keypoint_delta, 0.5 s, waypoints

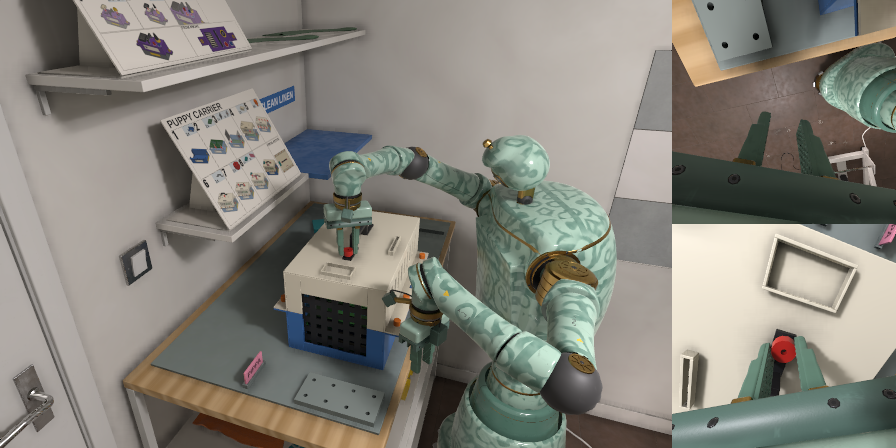R 22 574 1001, 0 100 -1, -98 0 -19, 25. L 174 709 744, 0 100 -2, 73 1 68, 30. Base. Camera 1728, -1 45 89, 100 1 0

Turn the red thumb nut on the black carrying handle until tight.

R500501500484499462518500539 L500500500 B500500500
